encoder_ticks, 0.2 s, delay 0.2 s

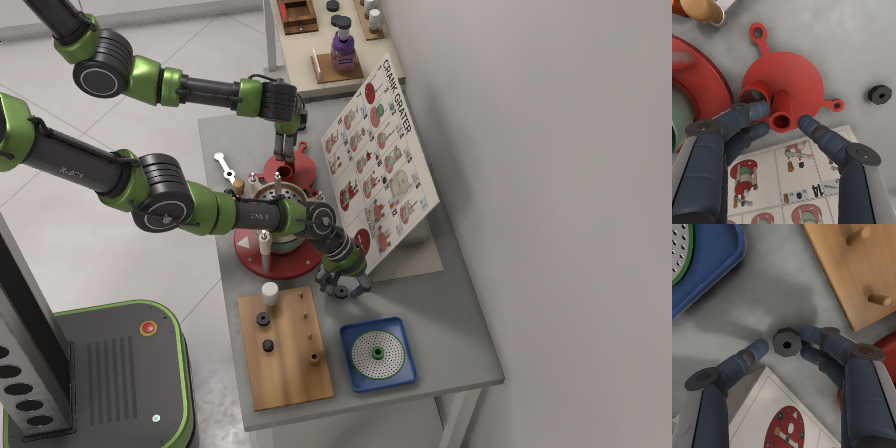R joints -11 31 27 -47 -34 -106, 630 -162 20, 0 0 -100, -87 49 0, 31, tips 0 -24 146, 12 24 147, -12 24 147. L joints -12 17 64 -40 -74 -94, 576 185 93, -1 0 -100, 43 90 0, 28, tips 0 23 146, 12 -23 147, -12 -22 147. Torso joints 800. Base. Camera 407 -1062 1570, 13 56 -82, 98 -20 2
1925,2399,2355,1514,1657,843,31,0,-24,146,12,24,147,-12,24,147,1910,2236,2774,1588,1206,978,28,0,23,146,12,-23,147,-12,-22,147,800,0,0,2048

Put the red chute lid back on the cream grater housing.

1924,2410,2329,1497,1668,865,21,0,-20,145,12,20,146,-12,20,146,1910,2238,2756,1584,1218,989,3,0,6,141,12,-9,144,-12,-9,143,800,0,0,2048
